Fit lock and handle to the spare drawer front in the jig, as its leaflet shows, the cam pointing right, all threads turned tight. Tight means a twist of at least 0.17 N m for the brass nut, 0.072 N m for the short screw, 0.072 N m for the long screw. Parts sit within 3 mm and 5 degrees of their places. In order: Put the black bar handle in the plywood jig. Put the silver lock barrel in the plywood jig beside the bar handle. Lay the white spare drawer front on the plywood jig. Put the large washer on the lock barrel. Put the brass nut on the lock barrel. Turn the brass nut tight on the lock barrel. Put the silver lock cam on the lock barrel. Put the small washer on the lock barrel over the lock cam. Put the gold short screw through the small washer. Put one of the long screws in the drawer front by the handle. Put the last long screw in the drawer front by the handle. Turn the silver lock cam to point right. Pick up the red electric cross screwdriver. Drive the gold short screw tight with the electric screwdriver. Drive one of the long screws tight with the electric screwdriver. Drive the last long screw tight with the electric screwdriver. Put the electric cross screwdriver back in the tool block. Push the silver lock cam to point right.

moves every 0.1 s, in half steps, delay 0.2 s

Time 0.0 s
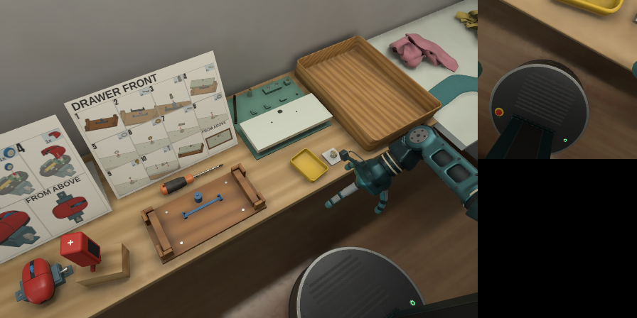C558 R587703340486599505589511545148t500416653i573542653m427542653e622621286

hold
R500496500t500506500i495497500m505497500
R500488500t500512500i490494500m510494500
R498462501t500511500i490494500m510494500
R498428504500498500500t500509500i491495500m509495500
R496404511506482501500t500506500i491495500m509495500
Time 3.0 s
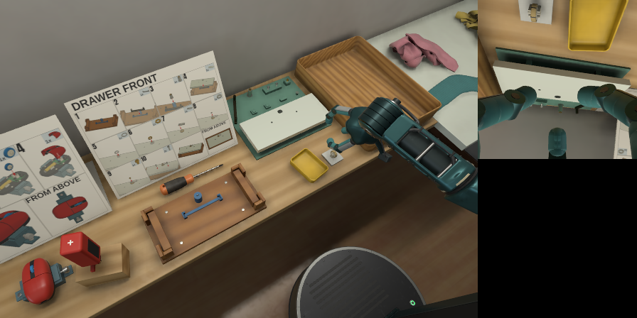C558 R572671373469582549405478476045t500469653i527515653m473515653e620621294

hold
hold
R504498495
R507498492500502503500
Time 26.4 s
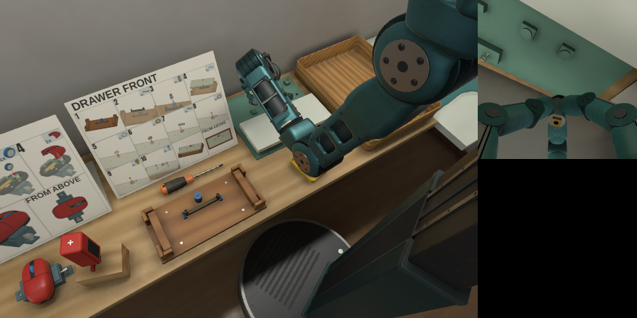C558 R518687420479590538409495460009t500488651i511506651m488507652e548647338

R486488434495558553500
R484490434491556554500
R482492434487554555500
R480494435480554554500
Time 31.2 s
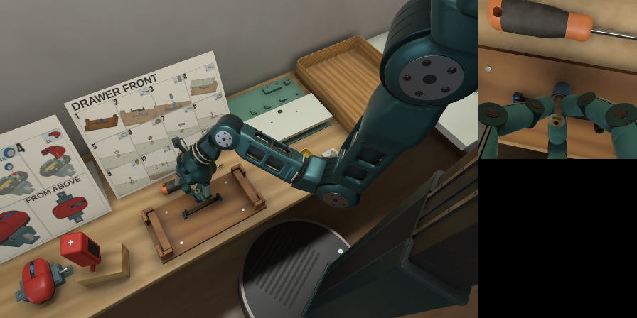C558 R478697339493599489599508513009t500488651i511506651m488507651e559649321

R500500502500484500500
R499500502500496500500
R498500500500510500500
R500500500500518500500
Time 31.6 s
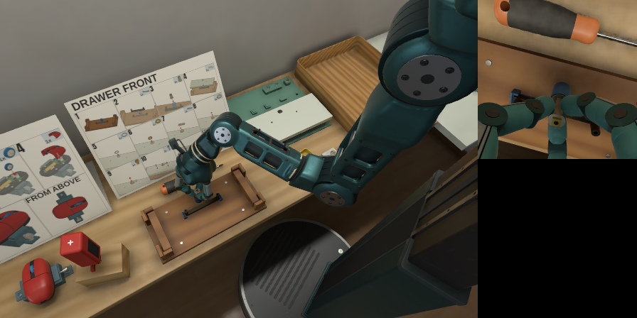C558 R477697339494599488597509522009t500488651i511506651m488507651e557649321

R500500498500518500500
R500500498500504500500
R500500498500490500500
hold
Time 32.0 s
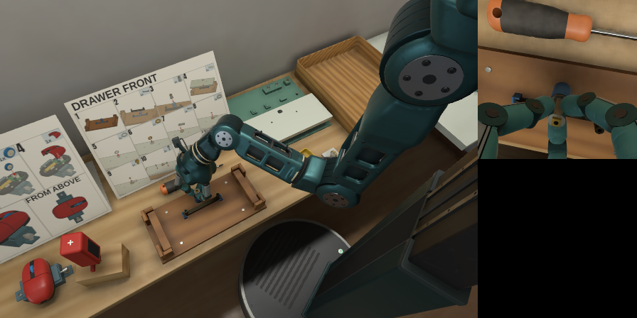C558 R477697339493599489599508511009t500488651i511506651m488507651e559649321

hold
R502500500
hold
hold
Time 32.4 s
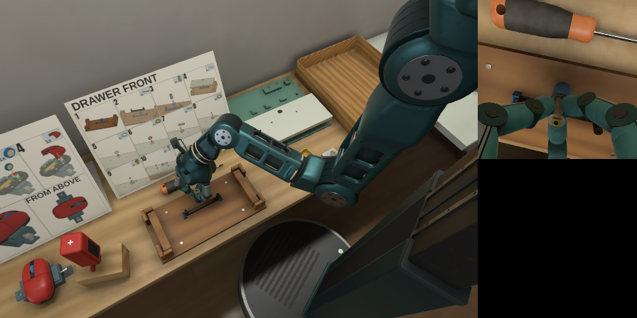C558 R477697339494599488598508516009t500488651i511506651m488507651e558649321

hold
hold
R500502500
hold
hold
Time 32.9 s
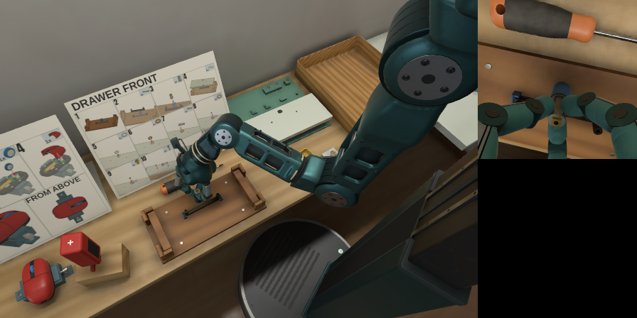C558 R478697339493599488598508516009t500488651i511506651m488507651e558649321

hold
R500504500
hold
hold
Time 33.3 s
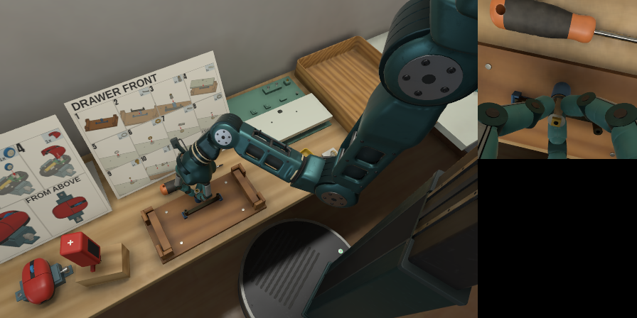C558 R477697339493599488598508516009t500488651i511506651m488507651e558649321

R500500500
hold
hold
hold
hold
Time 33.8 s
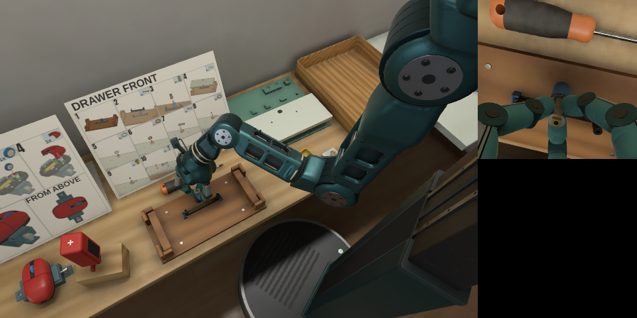C558 R478697339494599488598508516009t500488651i511506651m488507651e558649321

R500500500
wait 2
Rt500514493i483490489m517489489
Rt500504498i495497497m505497497
Rt500499500i501500500m499500500
Rt500499500
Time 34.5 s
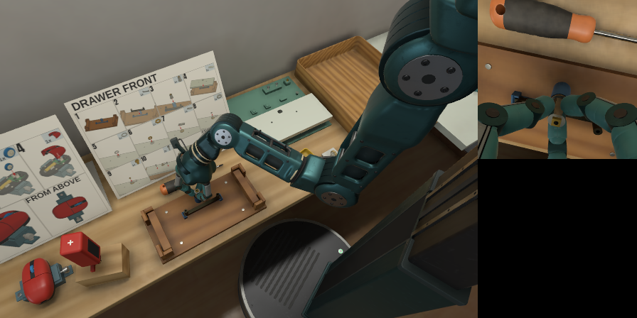C558 R477697339494599488598508516009t500488651i511506651m488507652e558649321

Rt500498500i501501500m499501500
Ri502501500m498501500
Rt500495500i504503500m496502500
Rt500495500i505503500m496502500
Rt500495500
hold
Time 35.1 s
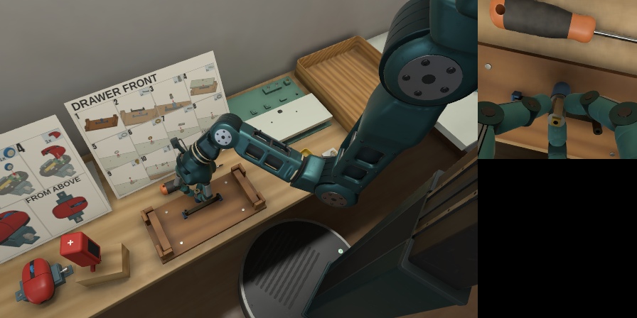C558 R478697339494599488598508516016t500485652i514508652m485508652e558649321

Ri501500501
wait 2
R500494500t500496500i503502500m496502500
R502484500500498500500t500490501i508505500m491505501
R505460505500496502500t500485501i513507500m487508501
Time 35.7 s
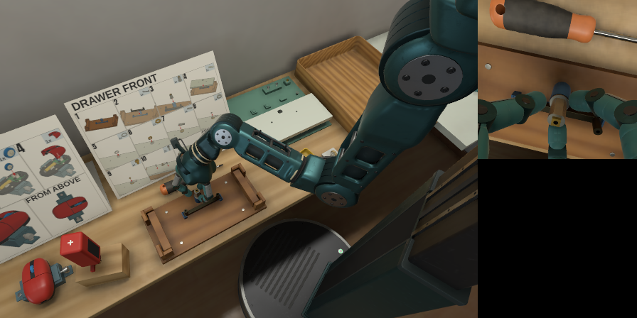C558 R477697339494599488598508516026t500479652i519511653m482510652e558649321

R514438513504492509500t500483500i515509500m485509500
R535432535516482523500t500483500i516509500m484509500
R559440555529472534500t500483500i516509500m484509500
R574452573539468532500t500483500i516509500m484509500
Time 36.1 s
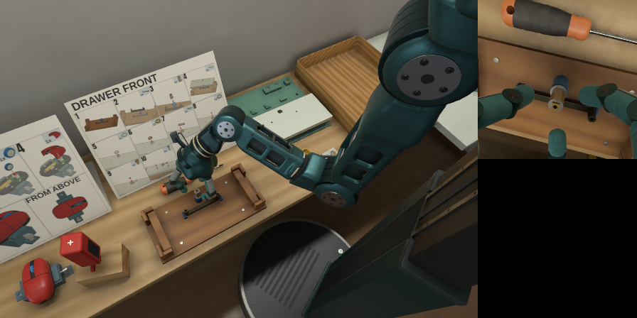C558 R478691340492599489598510518049t500466653i528516653m472516653e559649321

R580464581542470520500t500483500i516509500m484509500
R582478589537478507500t500483499i516509499m484509499
R585486594531490499500t500485499i516509499m484509499
R588494598524506496500t500484500i516509500m484509500
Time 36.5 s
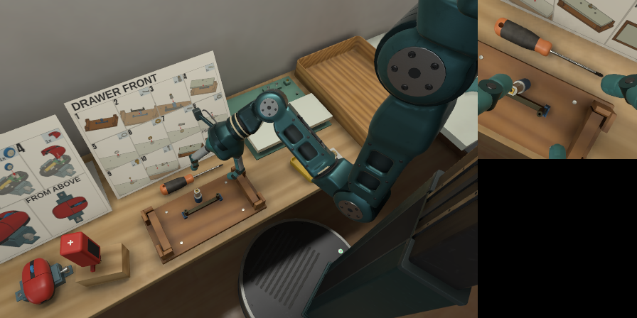C558 R490679352472596507589523540093t500444653i547527653m453527653e568649312

R588498598520522497500t500487501i514508500m486508500
R589506595516534498500
R589512595512542497500t500494500
R588518598501546494500t500496499
